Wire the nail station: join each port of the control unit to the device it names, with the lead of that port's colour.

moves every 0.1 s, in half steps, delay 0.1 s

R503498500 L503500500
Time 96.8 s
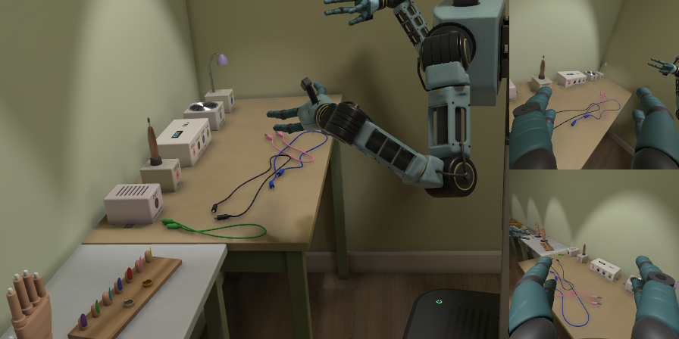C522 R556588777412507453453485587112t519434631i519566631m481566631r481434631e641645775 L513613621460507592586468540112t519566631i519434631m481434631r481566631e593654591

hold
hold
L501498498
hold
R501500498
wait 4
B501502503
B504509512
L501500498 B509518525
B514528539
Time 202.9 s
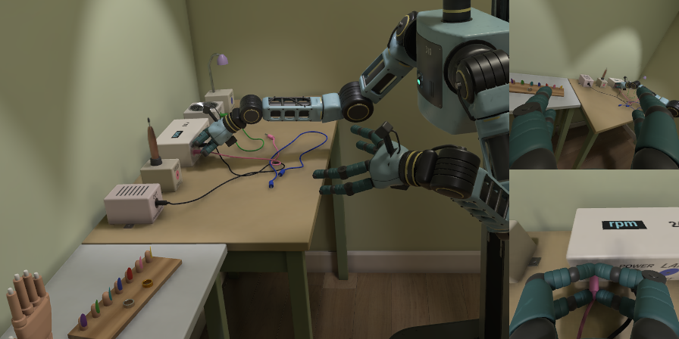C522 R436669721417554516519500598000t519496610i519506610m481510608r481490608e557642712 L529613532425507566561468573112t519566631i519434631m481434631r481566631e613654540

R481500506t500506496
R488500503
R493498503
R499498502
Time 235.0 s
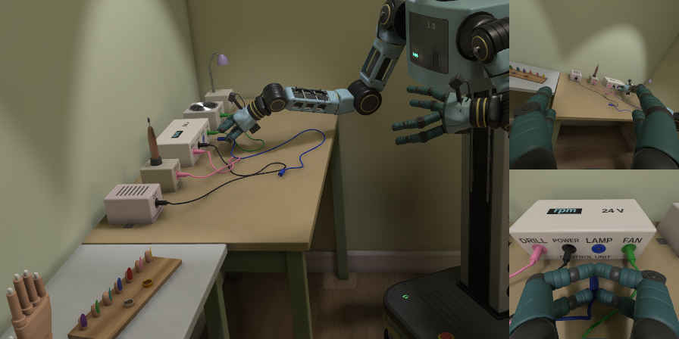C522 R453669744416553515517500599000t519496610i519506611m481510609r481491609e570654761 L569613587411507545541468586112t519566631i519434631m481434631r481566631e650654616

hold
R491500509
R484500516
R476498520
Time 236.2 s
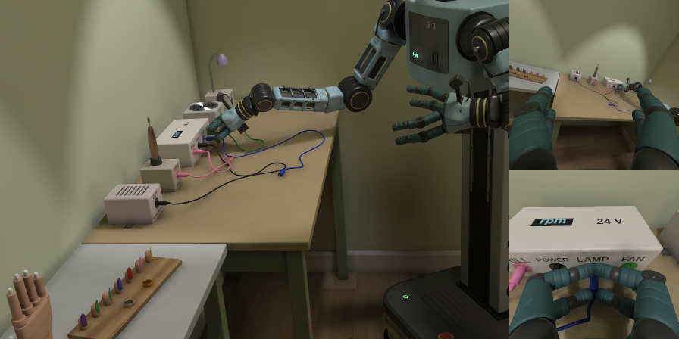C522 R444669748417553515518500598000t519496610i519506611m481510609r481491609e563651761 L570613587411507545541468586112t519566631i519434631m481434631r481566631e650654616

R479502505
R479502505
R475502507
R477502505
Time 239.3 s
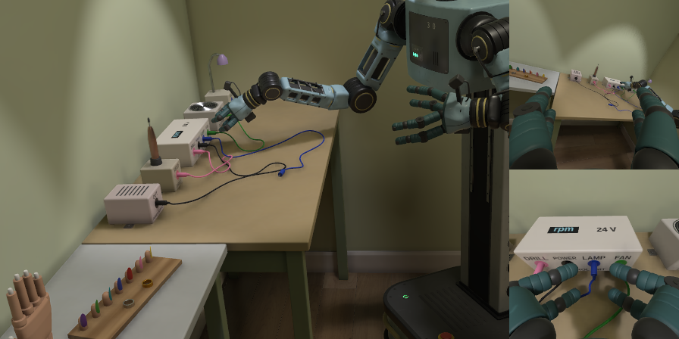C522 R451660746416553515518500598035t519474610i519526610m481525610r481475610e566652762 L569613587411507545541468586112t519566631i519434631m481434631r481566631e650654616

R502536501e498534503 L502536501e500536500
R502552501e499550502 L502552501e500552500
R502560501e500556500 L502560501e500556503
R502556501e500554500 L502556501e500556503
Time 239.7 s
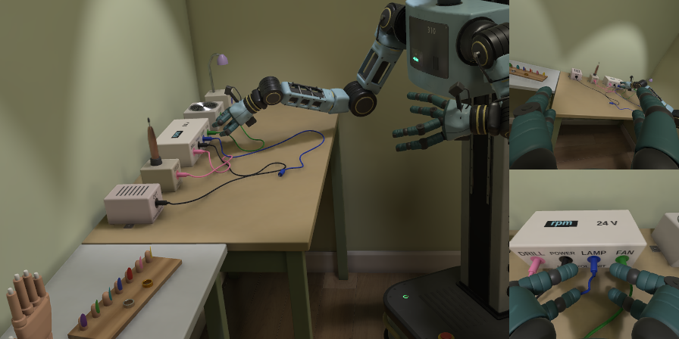C522 R451665746416553515518500598035t519474610i519526610m481525610r481475610e566657763 L569618587411507545541468586112t519566631i519434631m481434631r481566631e650658616

R502546501e497552500 L503544502e498552496
Re496534499 L502524504e499534494
hold
hold
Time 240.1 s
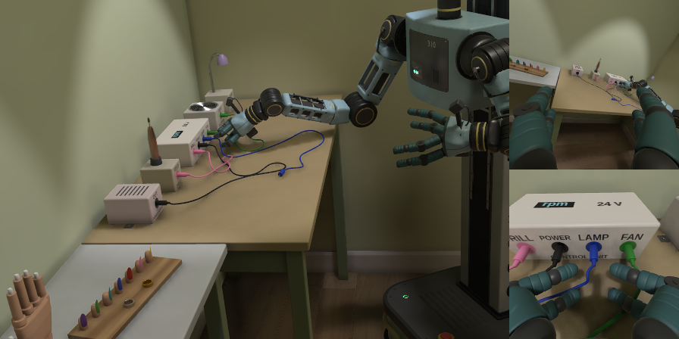C522 R451674746417553515518500598035t519474610i519526610m481525610r481475610e566665763 L570626587411507545541468585112t519566631i519434631m481434631r481566631e650667616

L502500501
hold
hold
R510486485501488498500 L502500501
R522470469500476497500
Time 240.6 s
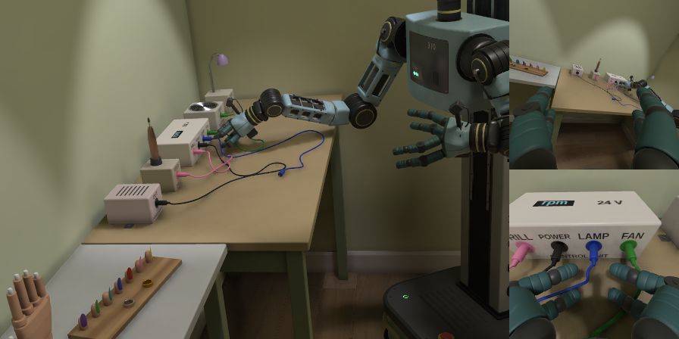C522 R451674746416553515518500598035t519474610i519526610m481525610r481475610e566666763 L569627587411507545541468586112t519566631i519434631m481434631r481566631e650667616

R532454452500462497500
R539450442500456497500
R541450436500450497500
R543452433501450496500
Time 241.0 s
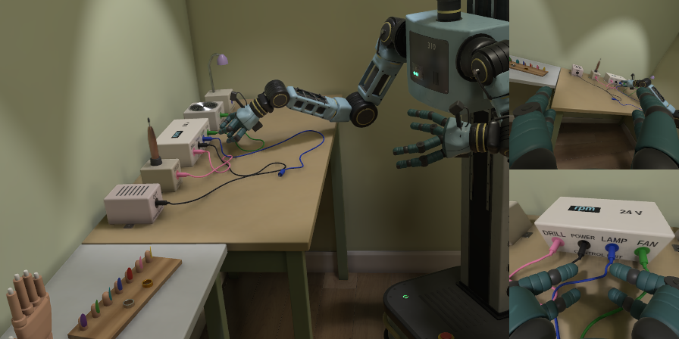C522 R456667738416554498498500600035t519474610i519526610m481525610r481475610e567666766 L570627587411507545541468586112t519566631i519434631m481434631r481566631e650667616

R543458433501448496500e493488537
R545462434500448497500
R545468434500448497500
R545470434500448497500
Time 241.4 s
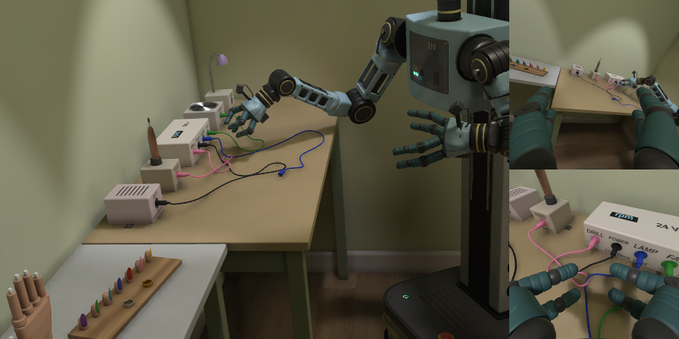C522 R463660726421556475470499595035t519474610i519526610m481525610r481475610e567664771 L569627587411507545541468585112t519566631i519434631m481434631r481566631e650667616

R546476432500448497500
R548478433500448497500
R548484433500448497500
R548486436500448500500
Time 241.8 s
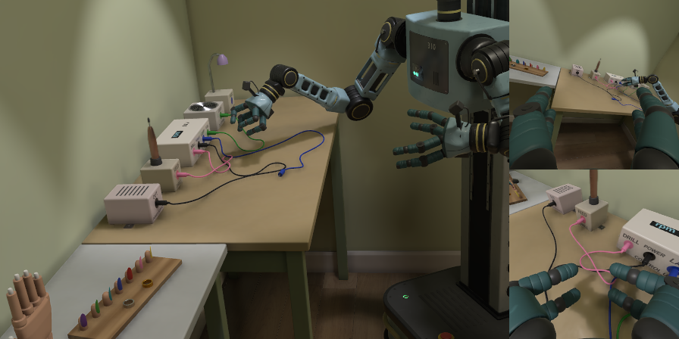C522 R470656714432557454444500583035t519474610i519526610m481525610r481475610e565662774 L569627587411507545541468586112t519566631i519434631m481434631r481566631e650667616

R548490436500448500500
R548494436498448499500
R548498436498448499500
R551504436498448499500
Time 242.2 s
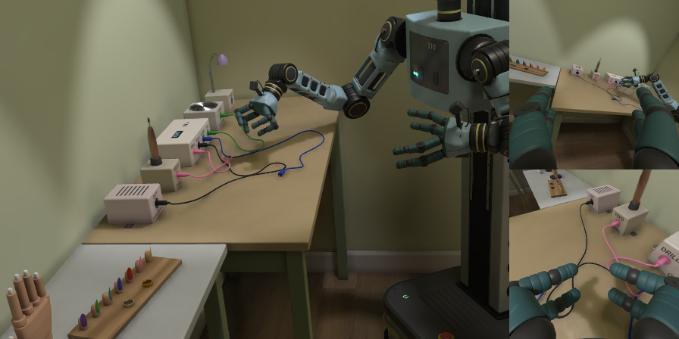C522 R478655703448557437422500563035t519474610i519526610m481525610r481475610e563661775 L569627587411507545541468586112t519566631i519434631m481434631r481566631e650667616

R550506437497448500500
R550510437497448500500
R549514439497450500500
R550518440494450501500
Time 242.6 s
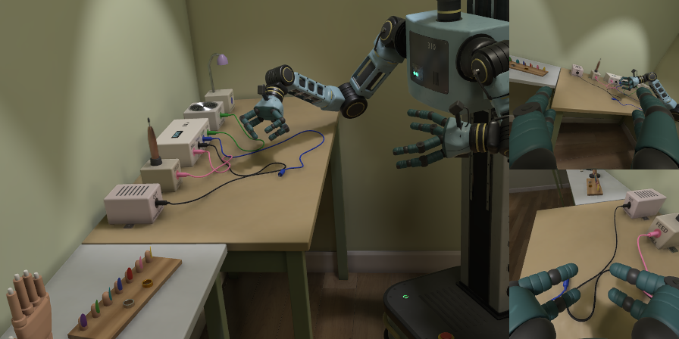C522 R487656692469557424407500538035t519474610i519526610m481525610r481475610e560660774 L569627587411507545541468586112t519566631i519434631m481434631r481566631e650667616

R549522442494452501500
R546524447494454501500
R539522456494462501500
R530520468496470499500
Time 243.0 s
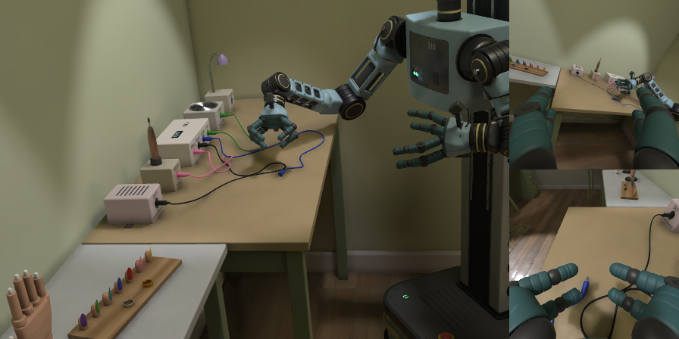C522 R495660682491555417401500511035t519474610i519526610m481525610r481475610e558659769 L569627587411507545541468586112t519566631i519434631m481434631r481566631e650667616

R518512481
hold
hold
hold
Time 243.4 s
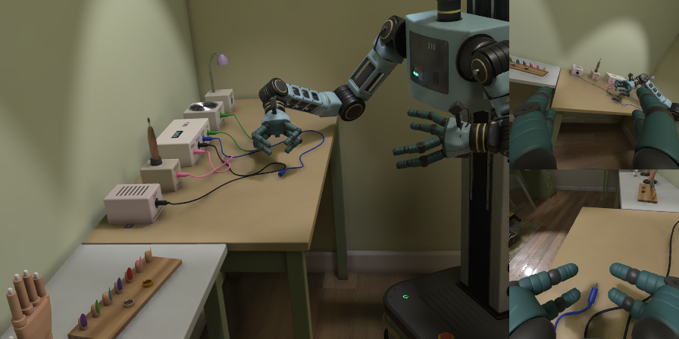C522 R498662679499553415400501501035t519474610i519526610m481525610r481475610e557659767 L569627587411507545541468586112t519566631i519434631m481434631r481566631e650667616

hold
hold
R500498503
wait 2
R504516505499510502500t500509499i500491499m500496499r500504499
R508534506499522502500
R511558508500528500500t500506499r500504499
R511570508500528500500t500503500m500495500r500505500
R508566506t500501500m500495500r500505500
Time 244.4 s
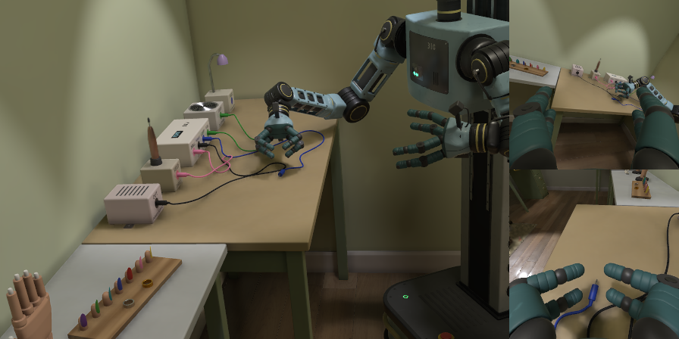C522 R499667679491553416401500510020t519482609i519518609m481522609r481478609e562662768 L569627587411507545541468585112t519566631i519434631m481434631r481566631e650667616

R505552503499510502500m500499500r500501500
R502532504500504500500t500503498i500496498m500497498r500503498
R500516503t500500499i500500499m500498500r500502500
R502506501i500501500
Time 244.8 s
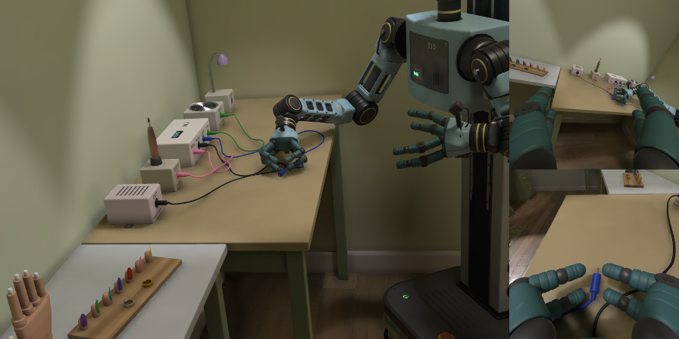C522 R499676680484553417402500519016t519484609i519516609m481519609r481481609e568665770 L569627587411507545541468586112t519566631i519434631m481434631r481566631e650667616

R502502501t500499501
Ri500501501
hold
hold
R503500500t500505500i500495500m500495500r500505500
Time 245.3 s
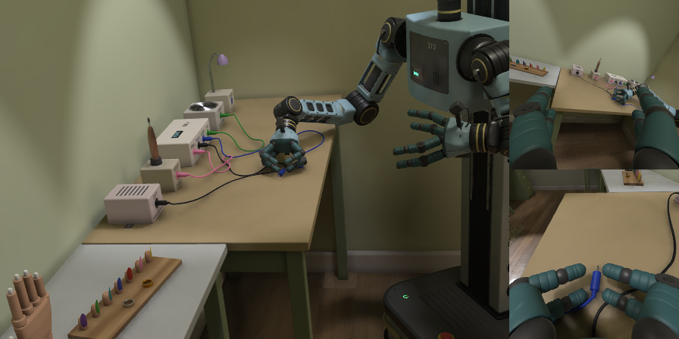C522 R499677680484553417402500519017t519483609i519517609m481518609r481483609e568665770 L570627587411507545541468586112t519566631i519434631m481434631r481566631e650667616

hold
Rt500505500i500495500m500495500r500505500
R503500500t500505500i500495500m500495500r500505500
Rt500505500i500495500m500495500r500505500
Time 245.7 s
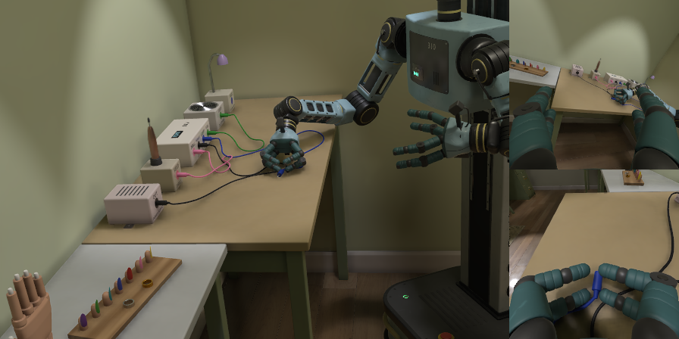C522 R499677680484553417402500519007t519489609i519512609m481514609r481488609e568665770 L569627587411507545541468586112t519566631i519434631m481434631r481566631e650667616

Rt500505500i500495500m500495500r500505500
Rt500505500i500495500m500501500r500505500
Rt500505500i500495500r500505500
Rt500505500i500495500r500500499
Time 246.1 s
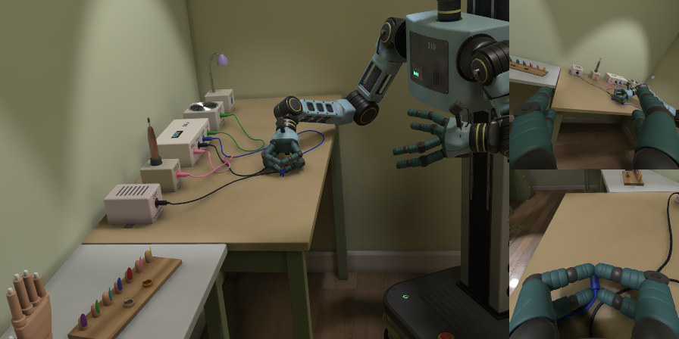C522 R500677680484553417402500519000t519494610i519507610m481512609r481492610e568665770 L570627587411507545541468586112t519566631i519434631m481434631r481566631e650667616

Rt500505499i500494499
Ri500493498
Rt500503497i500496496m500498499r500503499
Rt500505495i500493494m500495498r500506497
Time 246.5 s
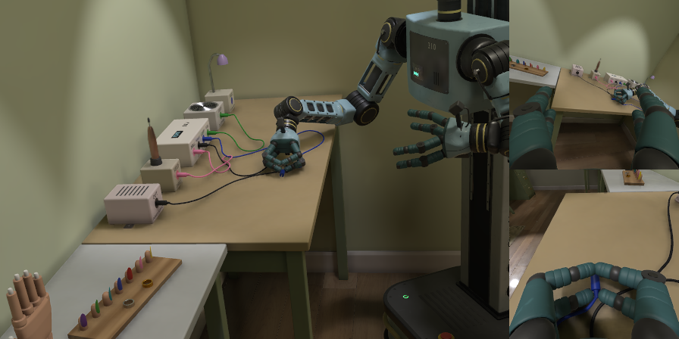C522 R500677679484553417402500519000t519496612i519507612m481513609r481492609e568666770 L570627587411507545541468586112t519566631i519434631m481434631r481566631e650667616

Rt500506494i500491492m500493496r500508496
hold
hold
R502494501
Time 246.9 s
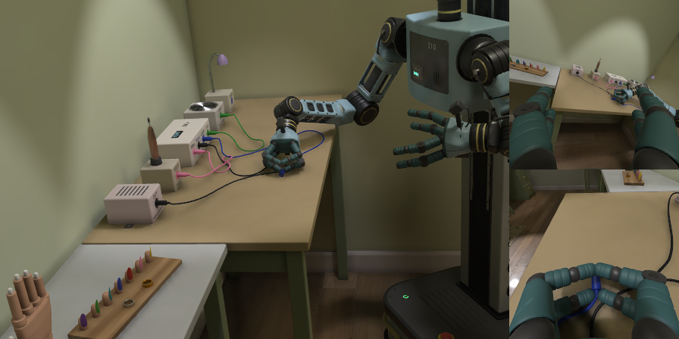C522 R500677680484553417402500519000t519496610i519507611m481513609r481493609e568666770 L570627587411507545541468586112t519566631i519434631m481434631r481566631e650667616

R502488501r500507495
R502474501
R502462501
R502452501
